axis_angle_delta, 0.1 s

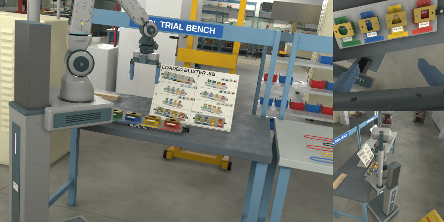R 332 -111 1079, 0 0 -100, 50 -87 0, 110. Base. Camera -796 -1470 1423, 66 70 -26, 74 -66 11

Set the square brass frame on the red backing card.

position: 0.0 1.0 -1.2; rotation: 0.00 0.00 -1.00 0.5
base: 0.0 0.0 0.0
